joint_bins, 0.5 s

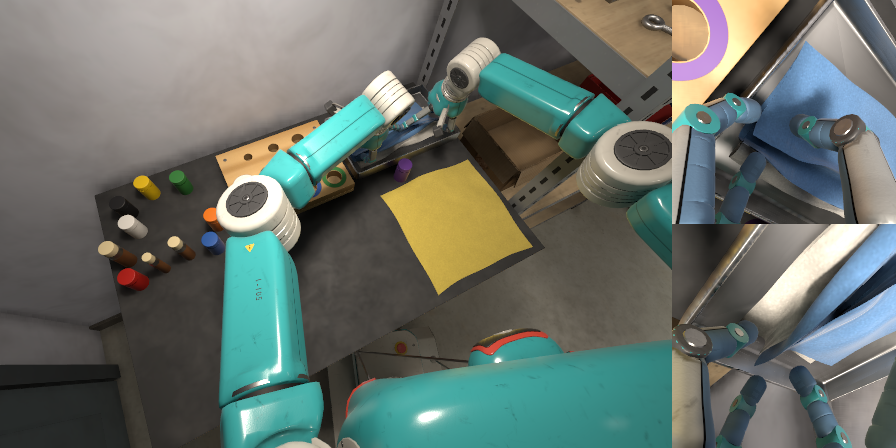R joints 93 9 -95 23 95 -65 17, 685 -98 45, 33 -7 -94, 90 31 30, 35, tips 0 -33 123, 101 0 103, 0 15 123, -28 0 124. L joints 75 23 -60 66 -126 86 72, 616 104 43, 32 7 -94, 89 31 33, 30, tips 0 15 123, 30 0 124, 0 -29 123, -98 0 107. Torso joints 398. Base. Camera 157 237 642, 40 -8 -91, -12 -99 4

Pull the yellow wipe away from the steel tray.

133 122 133 114 134 102 114 70 128 128 128 128 128 128 128 128 128 128 128 128 131 129 133 134 139 141 130 62 128 128 128 128 128 128 128 128 128 128 128 128 128 128 128 128
